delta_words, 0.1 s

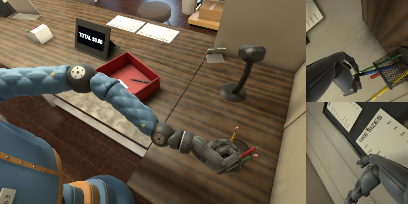R -27 299 -145, 58 -3 82, 75 -37 -54, 96, tips 17 -13 122, 29 106 123, 6 107 125, -18 107 121. L 207 483 167, 96 7 27, -27 6 96, 0, tips 17 -35 108, 25 -54 109, 6 -45 63, -14 -43 57. Camera 642, -6 81 59, 100 7 0

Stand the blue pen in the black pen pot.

R right 0 tipaway 0 L right 2 down 21 away 1t501492496i499509494m500500500r500500500
